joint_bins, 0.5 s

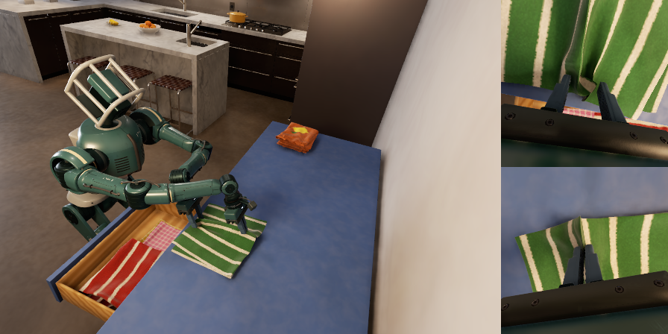R joints 95 4 -89 41 -101 77 38, 689 -72 904, 37 0 -93, -1 -100 0, 5. L joints 82 -2 -76 81 -120 99 77, 495 -87 877, 34 1 -94, 0 -100 -1, 42. Torso joints 271. Base. Camera 929 -836 1761, -25 78 -57, 93 37 10

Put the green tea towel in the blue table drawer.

128 128 128 128 128 128 128 16 126 132 127 132 127 127 129 98 128 128 128 128
